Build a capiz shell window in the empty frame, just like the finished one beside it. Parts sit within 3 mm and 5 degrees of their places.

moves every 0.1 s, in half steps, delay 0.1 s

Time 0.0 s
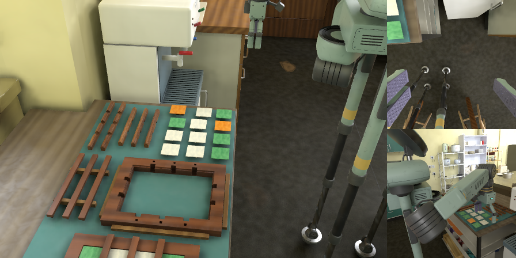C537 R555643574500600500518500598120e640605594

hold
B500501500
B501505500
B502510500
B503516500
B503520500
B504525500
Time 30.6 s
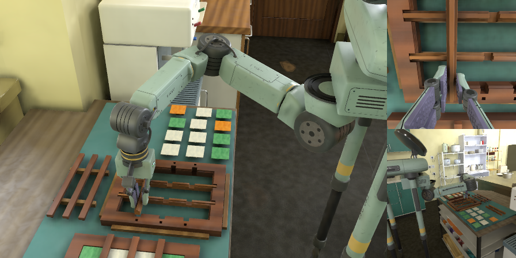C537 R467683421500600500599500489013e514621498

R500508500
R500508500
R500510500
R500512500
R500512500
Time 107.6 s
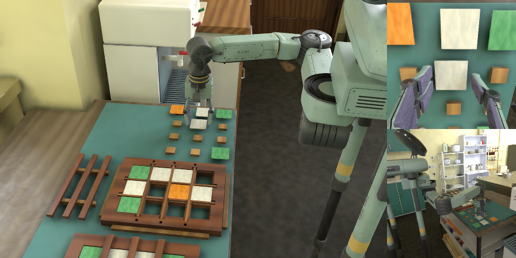C537 R505688515500600500599500489060e594631529

R500508500
R500504500
hold
R500500500500500500492
hold
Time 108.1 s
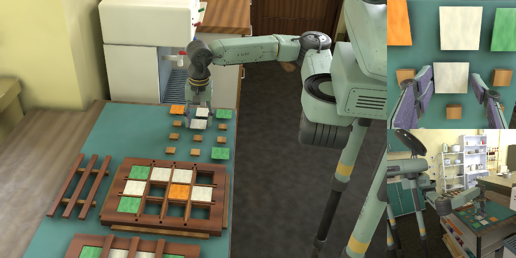C537 R505689515500600500599500489060e594631529

hold
hold
hold
hold
R500494500500500500497
R500486500
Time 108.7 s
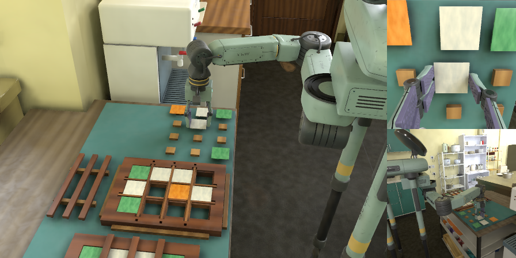C537 R505689515500600500599500489054e594631529

R500478500
R500474498
R498474486
R494478468
R490486442
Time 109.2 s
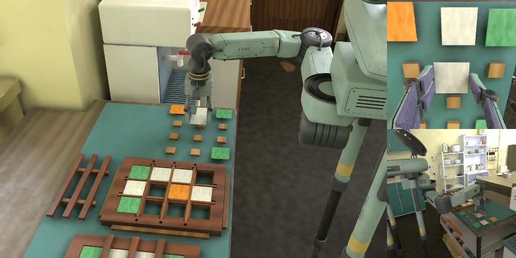C537 R505683513500600500599500489054e594629529

R487494420
R485498402
R483500394
R483500390
R483500392
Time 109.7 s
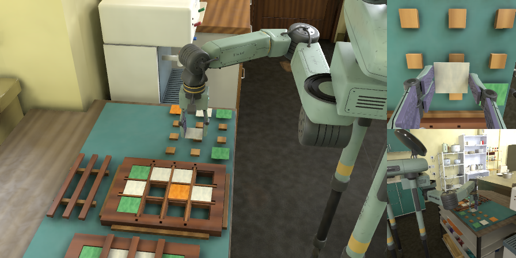C537 R501682489500600500599500489054e583625530

R483500394
R483500392
R483500390e406490481
R483500390e400492473
R483500390
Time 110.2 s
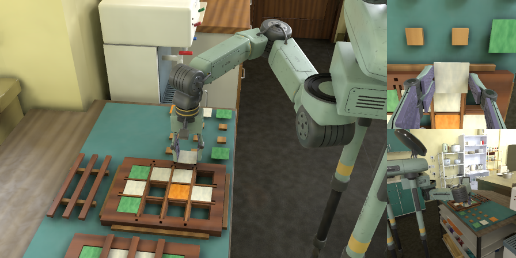C537 R496682460500600500599500489054e561621527

R483500392
R483500392
R483500392
R483504398
R485506410
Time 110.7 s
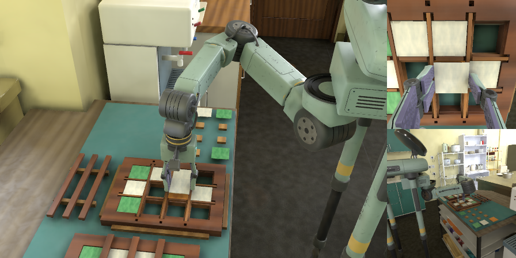C537 R492682431501600500599499489054e533617514

R491508434
R494508458
R496506478
R498504492
hold
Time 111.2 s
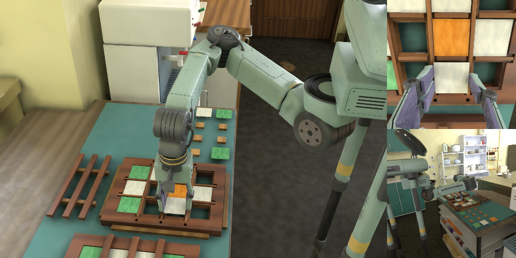C537 R490684418501600500599499489054e519617503

R500502502
hold
hold
R500504500
R500506500
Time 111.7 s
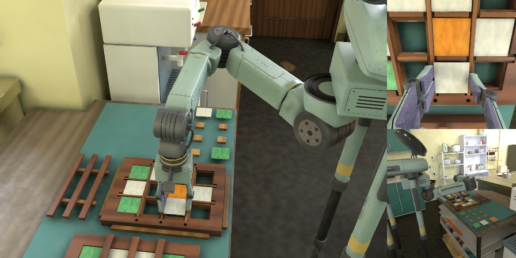C537 R490685418500600500599500489054e520617503

R500506500
R502504500
hold
R500502500
hold
hold
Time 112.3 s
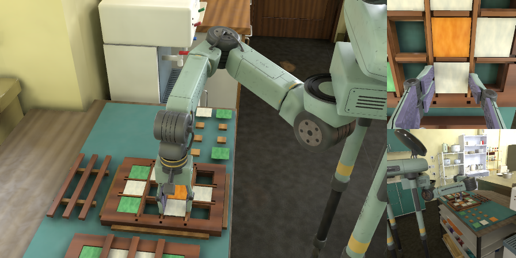C537 R490686418500600500599500489054e519617503

R500500500500500502506
hold
hold
hold
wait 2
R500496500
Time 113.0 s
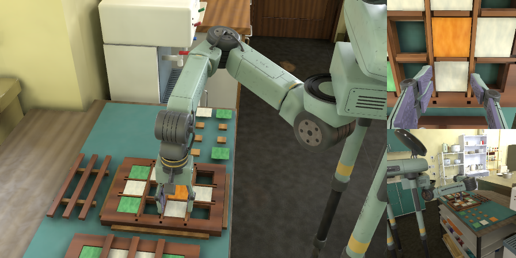C537 R490686418499600500599501489060e520617503

R500492502
R500486510
R500482524
R500484550
R497490578
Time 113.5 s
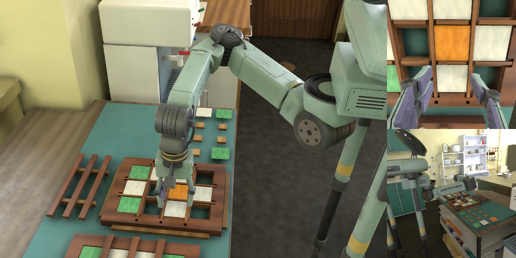C537 R490683422499600500599501489060e522616505

R497496596
R497498608
R497500612
R497500612
R497500612
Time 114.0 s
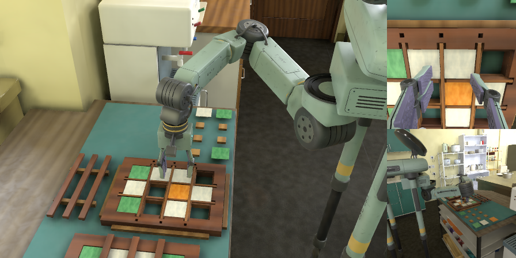C537 R489682448499600499599501489060e542619519

R497500612
R497502610
R497502612e568518521
R497500610e558516515
R497500612e552512510
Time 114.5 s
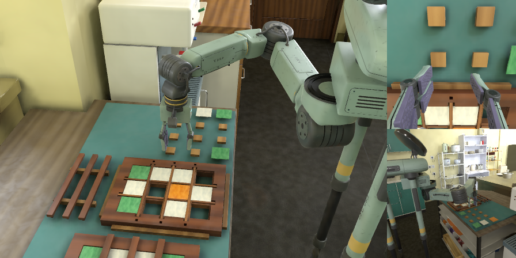C537 R488682481499600499599501489060e566624528

R497500610e548510508
R497500612
R497500612
R497500614502502500500
R497500612
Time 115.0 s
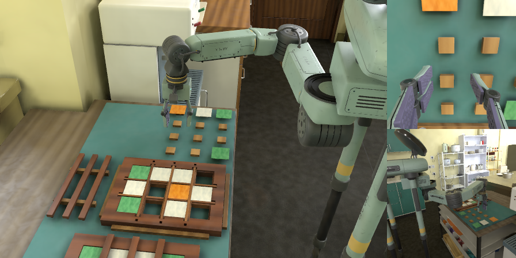C537 R488682508499600499599500489060e575626530

R497500608
R497504600
R497510588
R497512562
R498512536
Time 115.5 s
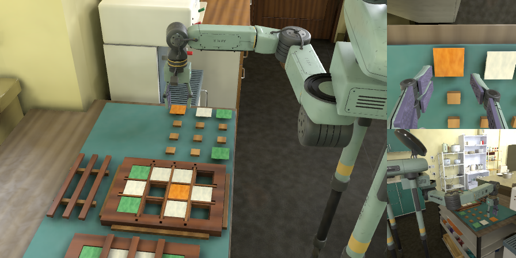C537 R487683534500600499599500488060e578628530

R498510514
R498508504
hold
hold
hold
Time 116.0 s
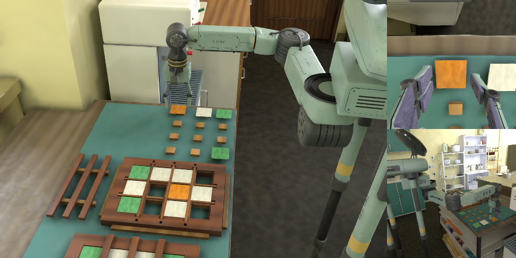C537 R487685537499600500599501488060e577629530

hold
R498506498500498498500
R498514498
R498518498
R500518500
R500512500
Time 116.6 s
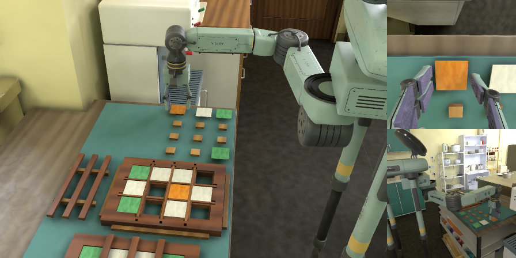C537 R487687537500600500599500489060e576630530

R500508500
hold
hold
R500500500500500500492
hold
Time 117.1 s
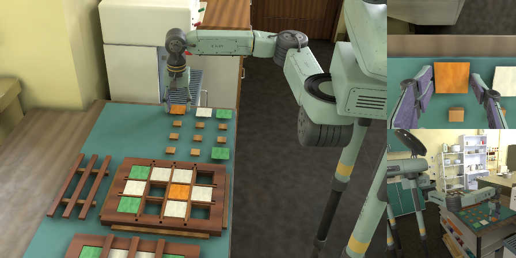C537 R486689537500600500599500489060e576631530

hold
hold
hold
hold
R500494500500500500497
R500486500
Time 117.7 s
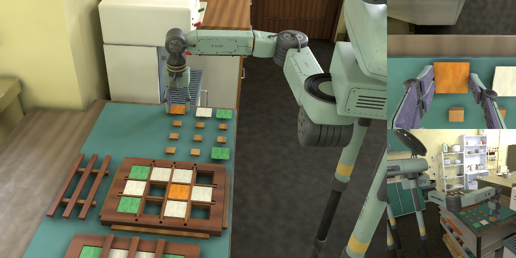C537 R486689537500600500599500489054e576631530

R500476500
R500472496
R498472482
R496478464
R493486436
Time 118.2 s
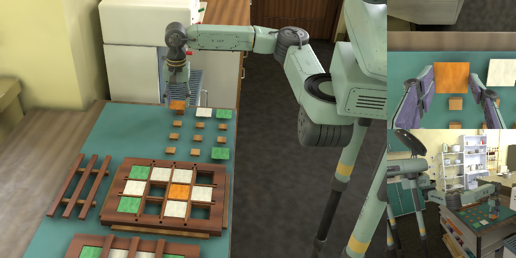C537 R486683534500600500599500489054e576628530

R491496414
R489500398
R489500390
R489500386
R489500386e462500496
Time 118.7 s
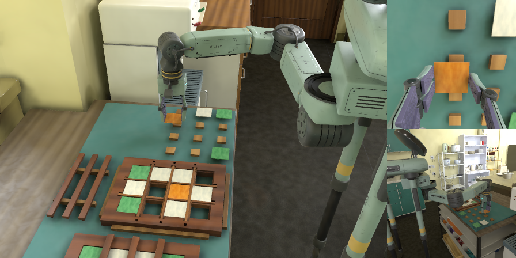C537 R483682506500600500599500489054e571625529

R489500390
R489500390
R487500386
R489500388
R489500388
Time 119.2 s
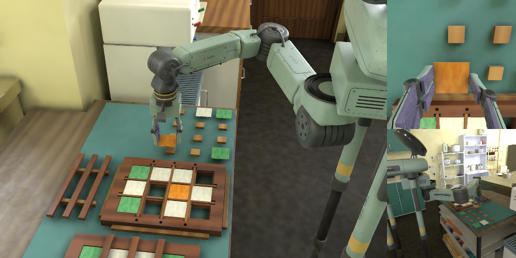C537 R480682476500600500599500489054e556623526

R489500388
R487500384
R489500388
R489502394
R491506406
